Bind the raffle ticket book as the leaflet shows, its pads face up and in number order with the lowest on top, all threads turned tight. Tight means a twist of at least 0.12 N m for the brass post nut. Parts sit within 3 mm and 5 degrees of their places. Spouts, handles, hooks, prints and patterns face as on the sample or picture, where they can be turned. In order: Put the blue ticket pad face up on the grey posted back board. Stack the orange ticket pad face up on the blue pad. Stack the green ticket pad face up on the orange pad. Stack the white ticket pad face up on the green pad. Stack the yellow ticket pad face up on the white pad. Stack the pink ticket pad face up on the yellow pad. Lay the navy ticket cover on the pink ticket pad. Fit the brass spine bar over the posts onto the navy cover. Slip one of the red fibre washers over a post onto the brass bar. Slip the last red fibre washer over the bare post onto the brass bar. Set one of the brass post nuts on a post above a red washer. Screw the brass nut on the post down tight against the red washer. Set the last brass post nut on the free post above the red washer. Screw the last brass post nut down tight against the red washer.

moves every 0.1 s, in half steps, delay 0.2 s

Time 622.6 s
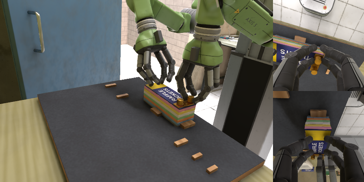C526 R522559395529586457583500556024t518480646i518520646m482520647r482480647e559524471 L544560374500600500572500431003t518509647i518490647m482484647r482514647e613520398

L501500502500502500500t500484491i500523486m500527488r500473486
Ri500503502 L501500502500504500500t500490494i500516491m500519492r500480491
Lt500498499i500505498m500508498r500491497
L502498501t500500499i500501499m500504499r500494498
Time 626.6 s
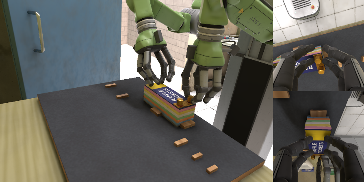C526 R521559395529586457583500556024t518480647i518521647m482520647r482480647e559524471 L545560373500600500533500406017t518517647i518483647m482483646r482517647e614518398

L494500508500430500500t500495500i500505500m500505500r500495500
L495498506500448500500t500495500r500495500
Ri500502502 L497498503500472500500t500494500i500505500m500505500r500495500
Lt500495500i500505500m500499500r500499500
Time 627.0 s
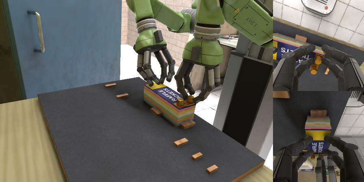C526 R521559395529586457583500556024t518480647i518521647m482520647r482480647e559524471 L543560375500600500578500438011t518513647i518486647m482485647r482515647e613521398

Rt500499500 Lt500495500i500505500r500500499
L502500501500504500500t500495500i500505500
Li500505500
Ri500503501 L500500500t500497498i500504498m500507498r500493498
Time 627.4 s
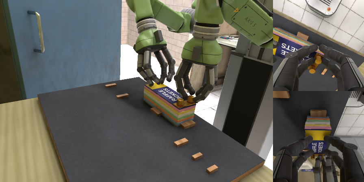C526 R522558395529586458583500556024t518480647i518520647m482520647r482480647e559524471 L543559375500600500583500444000t518507647i518491647m482484647r482515647e612522398

Rt501500499 L500500500500502500500t500488493i500517490m500520491r500480491
Lt500494496i500510495m500512496r500487496
L501500502500504500500t500498499i500503498m500505498r500494498
Lt500499499i500502499
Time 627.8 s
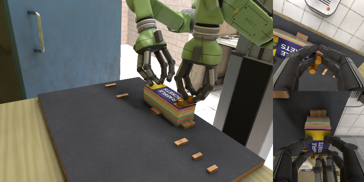C526 R522559395529586458583500556024t519480646i518520647m482520647r482480647e559524471 L543560375500600500582500442000t518505646i518494646m482486646r482513646e612522398

hold
Rt500500501 L502500501500502500500r500494498
hold
Rt499500501 L500500500500502500500
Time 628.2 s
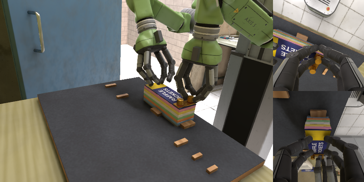C526 R522559395529586458583500556024t519480646i518520646m482520647r482480647e559524471 L543560375500600500581500441000t518506646i518493646m482486646r482514647e612522398

L500500500500502500500t500498499
L501500502500502500500
L501500502500502500500
Ri500502502
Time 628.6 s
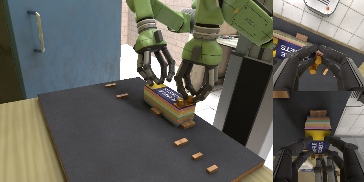C526 R522559395529586458583500556024t518480647i518520646m482520647r482480647e559524471 L543560375500600500580500440000t518506646i518493646m482486646r482514647e612522398

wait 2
Lt500499499i500501499m500504498r500495498
Rt501500500 Lt500505500i500496500m500500499r500499499
Lt500512501i500489501m500496500r500504500
Lt500513501i500488501m500495501r500505500
Li500491501m500495501r500505500
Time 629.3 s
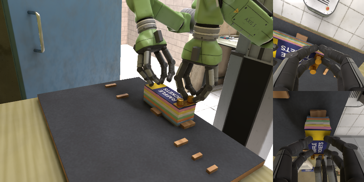C526 R522559395529586458583500556024t518480647i518520647m482520647r482480647e559524471 L543560375500600500579500439001t518508646i518491646m482485646r482515646e612522398

Lm500497500r500503500
Ri500503501 Lt500501500m500499500
Rt500499500
L502494499
L502484499
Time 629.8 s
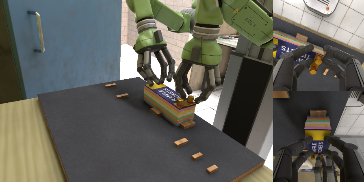C526 R522559395529586458583500556023t519480647i518520647m482520647r482480647e559524471 L543560375500600500579500439022t518520647i518481647m482480646r482520646e612522398

L501474502500506500500
L501470502500514500500
L501476502500534500500
L500488500500560500500
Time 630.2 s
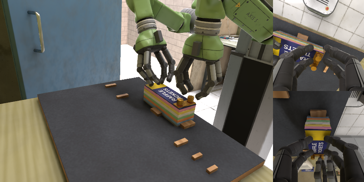C526 R522559395529586458583500556024t518480646i518520646m482520647r482480647e559524471 L543556375500600500577500437023t518520647i518481647m482480647r482520646e612520398

L500496500500576500500
Ri500503502 L501500502500582500500
L501500502500584500500
L501500502500584500500
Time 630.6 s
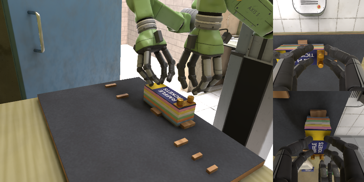C526 R522559395529586458583500556024t518480646i518520646m482520647r482480647e559524471 L543554375500600500541500409023t518520647i518481647m482480647r482520646e612516398

L500500500500584500500
L500500500500584500500
L500500500500582500500
L501498502498584501500
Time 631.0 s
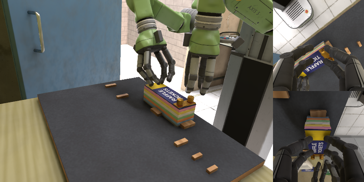C526 R522559395529586458583500556024t518480646i518520646m482520647r482480647e559524471 L543554375500600501480501402023t518520647i518481647m482480647r482520646e613512398

L501500502498584501500
L501500502500584500500
L500500500500582500500e500500500
L501498502500582500500
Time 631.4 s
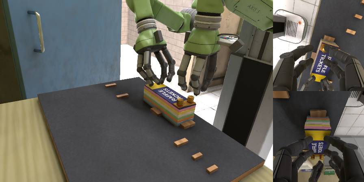C526 R522559395529586458583500556024t518480646i518520646m482520647r482480647e559524471 L543554375500600500426500433023t518520647i518481647m482480647r482520646e614509399

Re502504501 L501498502500584500500e500502500
L501498502500584500500
Re503500503 L500500500500584500500e500502500
L501500502500584500500
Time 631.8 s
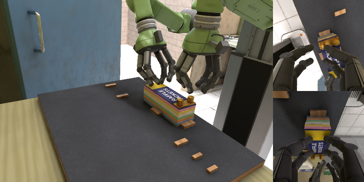C526 R522559395529586458583500556024t518480646i518520646m482520647r482480647e559524471 L543554375500600500401500488023t518520647i518481647m482480647r482520646e614508399

Rt500499501e503500503 L500506500501570502500e502504499
L501518502500546500500
Ri500504502 L500524500500524500500
L500526500
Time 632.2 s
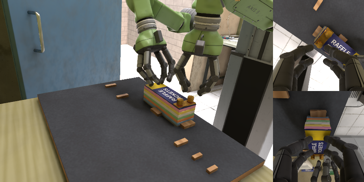C526 R522559395529586458583500556024t518480647i518520647m482520647r482480647e559524471 L543555375500600500409500542023t518520647i518481647m482480647r482520646e614508399

L502520499
hold
hold
L501500502
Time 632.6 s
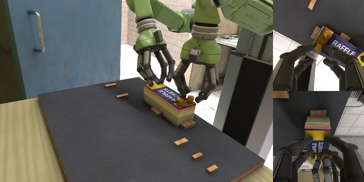C526 R521559395529586458583500556024t518480647i518520647m482520647r482480647e559524471 L543560375500600500412500548023t518520647i518481647m482480647r482520646e614511399

Rt501499500
Lt500495500i500505500m500505500r500495500
L501500502500502500500
Lt500495500i500505500m500505500
L502500499500502500500t500495500i500506500m500505500r500495500
L502500499500502500500t500495500i500501500m500505500r500495500
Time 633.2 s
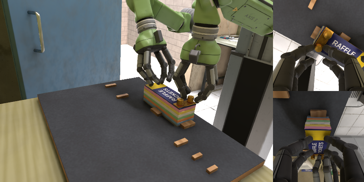C526 R522559395529586458583500556024t519480647i518520647m482520647r482480647e559524471 L543560375500600500413500549016t518516647i518484647m482483647r482517647e614511399

Rt500499501 L501500502500502500500t500499500m500505500r500495500
L501500502500502500500t500500499m500505500r500495500
L502500499500502500500m500505500r500495500
L502500499500504500500i500501499m500505500r500495500
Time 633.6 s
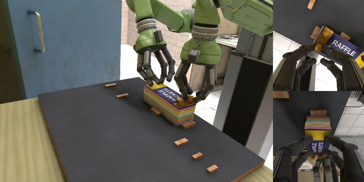C526 R522559395529586458583500556024t519480647i518520647m482520647r482480647e559524471 L543560375500600500413500550013t518514647i518484648m482489647r482512647e614511399

Rt500498500 Li500502499m500503500r500497500
Lt500488496i500517493m500514493r500486493
L501500502500502500500t500478489i500532483m500528482r500472482
Lt500471483i500540474m500537472r500464472
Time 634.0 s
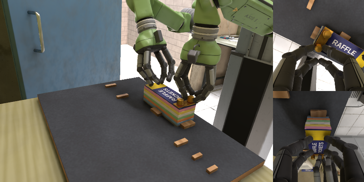C526 R521559395529586457583500556024t519480647i518520647m482520647r482480647e559524471 L543560375500600500414500552014t518515647i518484647m482493647r482507647e614511399

L502500499500502500500t500473484m500535474r500465474
Li500539475m500535474
L501498502498502501500
L501498502498504501500t500473484
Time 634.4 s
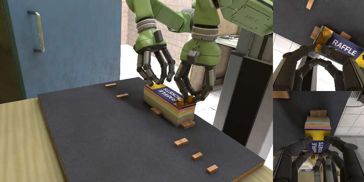C526 R522559395529586458583500556024t519480646i518520647m482520647r482480647e559524471 L543560375501600500415500553009t519512646i518487646m482495645r482505645e614511399

hold
Rt499498501 L502498499501502502500
hold
hold
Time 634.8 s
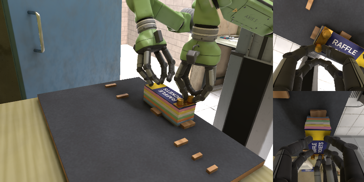C526 R522559395529586458583500556024t519480646i518520647m482520647r482480647e559524471 L543560375500600500416501554009t519512646i518487646m482495645r482505645e615511399

Rt500499500 L502498499500510500500
L504498499500522500500
Rt501500500 L506498498500532500500
L506498498500540500500t499478489i501532483m500529481r500472482
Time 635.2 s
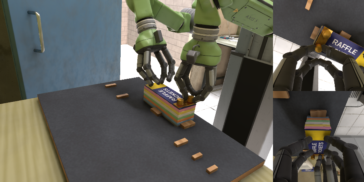C526 R522559395529586458583500556025t518479647i518520647m482520647r482480647e559524471 L543560375500600500418500557009t519512646i518487646m482495645r482505645e615511399

Rt501501500 L506498498500544500500t499484492i501524488m500522487r500479488
L506498498500544500500t499481491i501528486m500526484r500475485
L507498496500544500500t499478489i501532482m500529481r500471482
Ri500503501 L507498496500544500500t499476487i501535479m500532478r500468478
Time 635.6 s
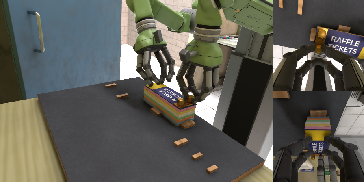C526 R521559395529586458583500556025t518479647i518521647m482520647r482480647e559524471 L544560374500600500436500577008t519512646i518488646m482495645r482505645e616509399

L505498496500544500500t499473484i501538475m500535474r500465474
Rt500501500 L505498494500542500500i501538476r500465475
Ri500502501 L505498496500536500500i501537476
L505498496500528500500i501537476
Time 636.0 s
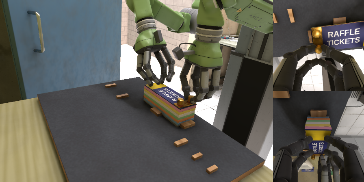C526 R521559395529586458583500556025t518480647i518521647m482520647r482480647e559524471 L544560373500600500464500593007t519512646i518488646m482495645r482505645e616508399

L506498498500516500500
hold
Rt501501500i500501502
Li501537476
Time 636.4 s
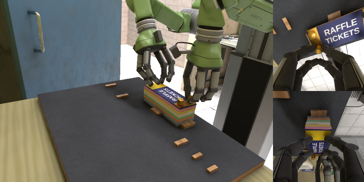C526 R521559395529586457583500556025t518480647i518521646m482520647r482480647e559524471 L544560372500600500484500599007t519511646i518489646m482495645r482505645e616507399

Lt499479489i501529484m500528482r500473483
Ri500501501 Lt500493497i500511496m500510495r500490495
Lt500501500i500499500m500499500r500501500
Ri500501501 Lt500501500m500499500
Lt500501500i500499500m500499500r500501500
Lt500501499i500499499m500499499r500501499
